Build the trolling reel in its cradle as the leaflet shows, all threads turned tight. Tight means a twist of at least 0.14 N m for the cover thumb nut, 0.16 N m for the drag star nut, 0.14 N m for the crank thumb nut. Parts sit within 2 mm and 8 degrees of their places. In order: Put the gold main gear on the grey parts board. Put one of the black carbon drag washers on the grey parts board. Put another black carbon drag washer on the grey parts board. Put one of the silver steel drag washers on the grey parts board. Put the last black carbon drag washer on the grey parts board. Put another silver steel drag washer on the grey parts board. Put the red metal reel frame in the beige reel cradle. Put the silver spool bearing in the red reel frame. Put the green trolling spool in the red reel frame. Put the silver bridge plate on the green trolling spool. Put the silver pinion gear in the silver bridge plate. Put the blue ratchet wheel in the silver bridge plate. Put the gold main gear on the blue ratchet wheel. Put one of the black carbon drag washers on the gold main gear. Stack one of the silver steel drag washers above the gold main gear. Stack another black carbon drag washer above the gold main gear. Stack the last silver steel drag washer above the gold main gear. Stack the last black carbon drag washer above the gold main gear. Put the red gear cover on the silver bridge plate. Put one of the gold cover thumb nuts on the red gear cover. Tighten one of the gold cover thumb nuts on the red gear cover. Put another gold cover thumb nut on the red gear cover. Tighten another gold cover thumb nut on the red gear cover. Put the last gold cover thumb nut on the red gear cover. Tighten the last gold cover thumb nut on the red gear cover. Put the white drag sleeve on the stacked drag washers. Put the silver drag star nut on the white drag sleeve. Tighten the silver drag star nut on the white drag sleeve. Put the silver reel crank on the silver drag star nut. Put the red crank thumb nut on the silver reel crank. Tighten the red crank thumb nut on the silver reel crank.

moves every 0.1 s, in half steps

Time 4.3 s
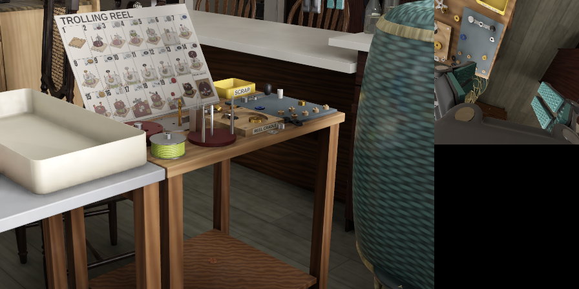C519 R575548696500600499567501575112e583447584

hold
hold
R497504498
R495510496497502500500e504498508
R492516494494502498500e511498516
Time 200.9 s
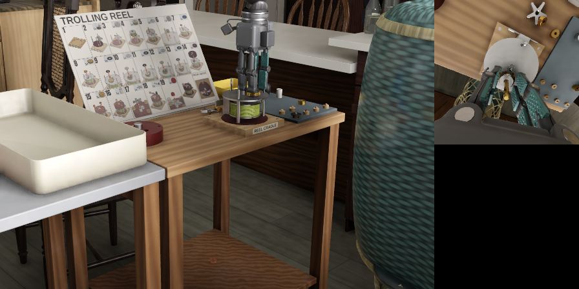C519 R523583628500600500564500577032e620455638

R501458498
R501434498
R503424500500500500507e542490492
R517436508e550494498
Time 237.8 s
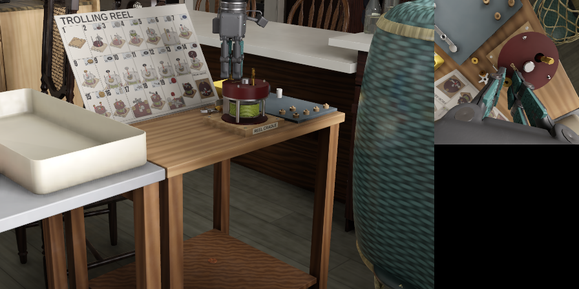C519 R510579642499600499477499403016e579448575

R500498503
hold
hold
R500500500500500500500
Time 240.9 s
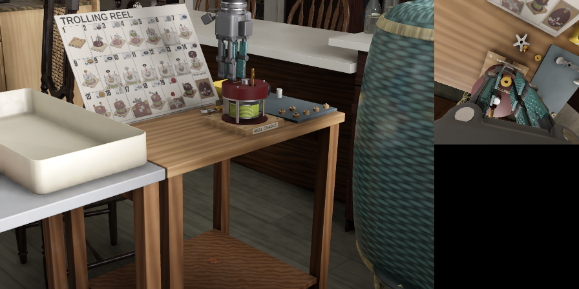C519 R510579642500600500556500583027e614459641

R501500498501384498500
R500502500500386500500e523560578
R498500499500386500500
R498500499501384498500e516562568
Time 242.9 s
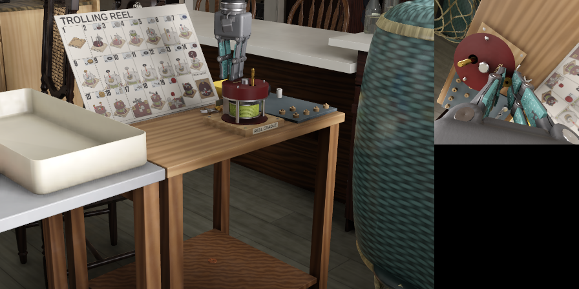C519 R510579642499600500420499560016e621481668

R503500500498616499500e490444447
R503500500498618499500
R503498500500622500500e484440432
R503498500500622500500
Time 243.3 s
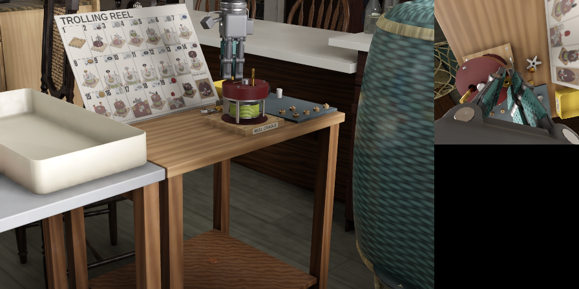C519 R510579642499600500493500600016e618469656

R503498500500622500500
R503498500500624500500e470438411
R502498501501624498500
R502498501500622500500e461448402
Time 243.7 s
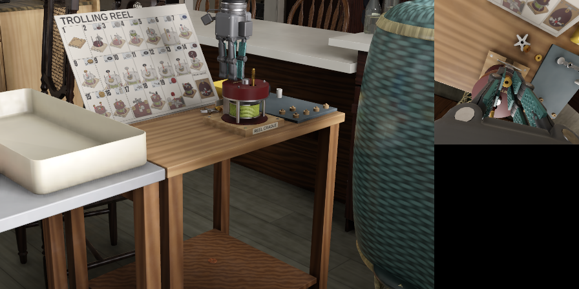C519 R510579641499600500573501569016e612457638

R502498501500622500500
R500498503500622500500e454460395
R500498503500622500500
R500498503501622498500e447472389
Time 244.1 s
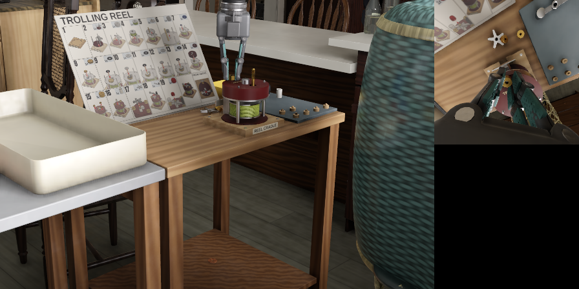C519 R510580641499600499599501487016e603448617

R500498503501622498500
R500498503501622498500e441486390
R499498504502622501500
R501498506502620501500
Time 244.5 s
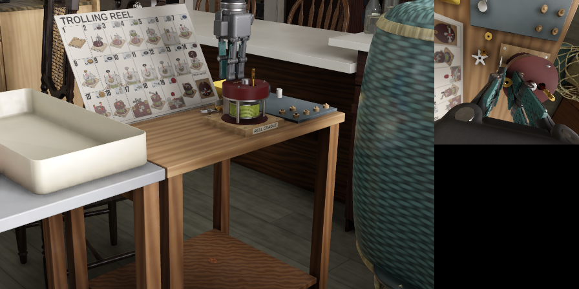C519 R510580641499600499552499414016e592445595

R501498506503620500500e437508391
R502498504503612500500
R502498504503598500500e456512429
R502498504503566500500e481506468
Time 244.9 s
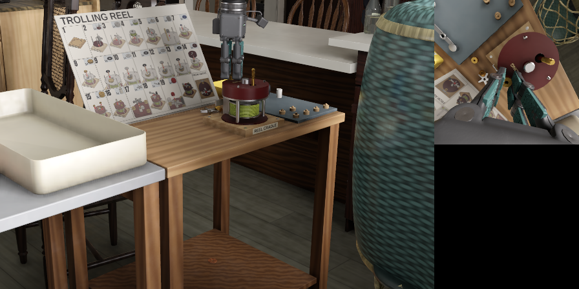C519 R510580641500600499474499403016e580448577

R501498506503530500500
hold
R500498503
R500500500500500500500
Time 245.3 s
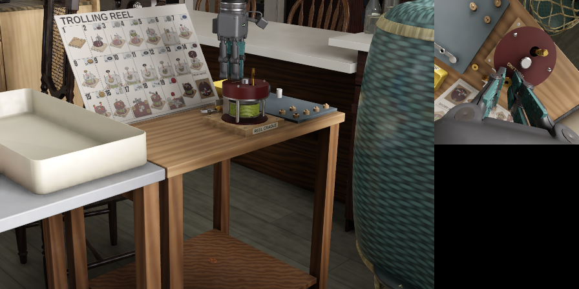C519 R510580641500600500461500408016e580448576

hold
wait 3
R500500500
hold
hold
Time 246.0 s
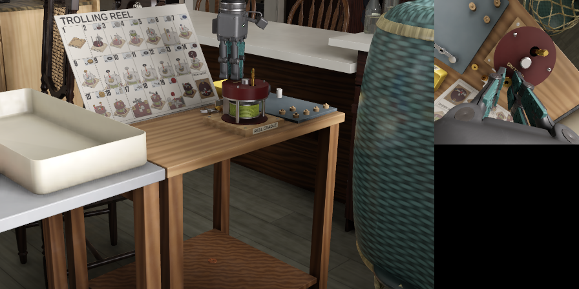C519 R510580641500600500461500408016e580448576

hold
R500498503500466500511
R502498504503428500500
R502498504501402498500e554486584
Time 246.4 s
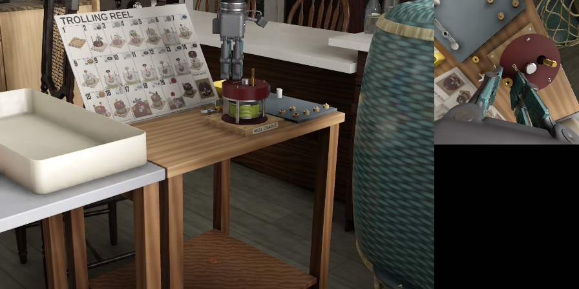C519 R510580642500600501495501400027e583447581

R500500500501388498500
R498500499500382500500
R500500497498380499500e560504606
R501498498501380498500
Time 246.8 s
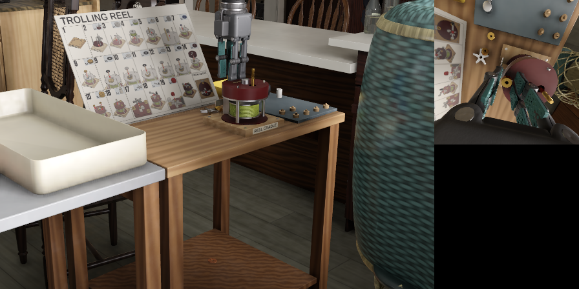C519 R510579642500600500574500432027e596446602

R500500500501382498500e554518607
R498500499500382500500
R500500500498380499500
R501502498500382497500e544540604
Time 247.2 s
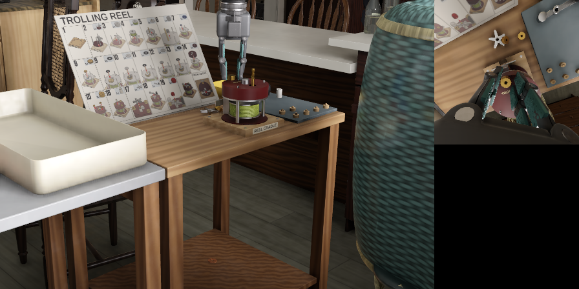C519 R510579642500600500599500514027e607451625

R500500497501382498500
R500500500500382500500e539550598
R501500498500380500500
R500502500500380500500e529560587
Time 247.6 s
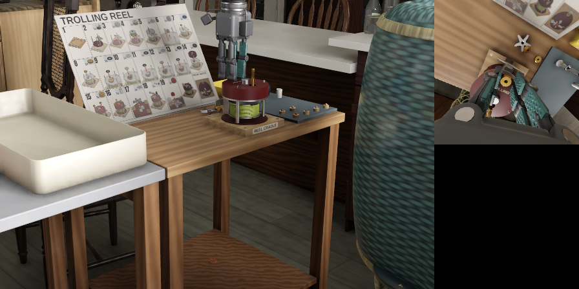C519 R510579642499600500552500586027e615461645

R498502499501382498500
R498500499501380498500e520562576
R500500497501380498500
R500500500500384500500e515560562
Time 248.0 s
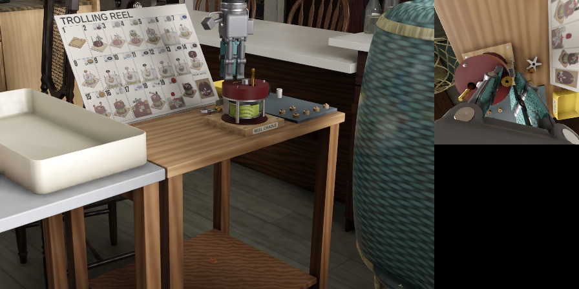C519 R510579642500600501467499594027e619474661

R500500500500386500500
R500500500501386498500e510556550
R498500499501386498500
R498500499501388498500e504552541
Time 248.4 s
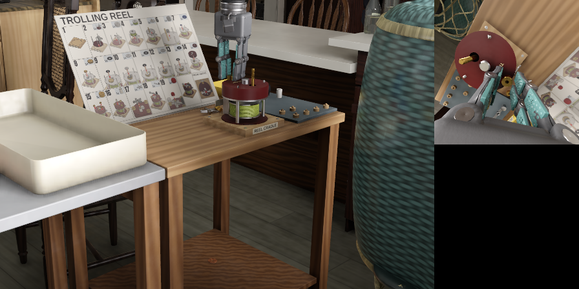C519 R510579642500600501407500538027e621486672

R500500500500390500500
R500502500500398500500
R498500499501408498482e499538524
R500500497501434498500
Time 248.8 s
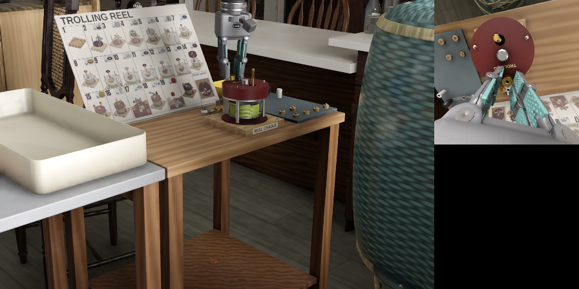C519 R510579642500600501405500467017e622495678

R500500500500468500500
R500500500500512500500
R500500500500554500500
R502500501500584500500e500468480
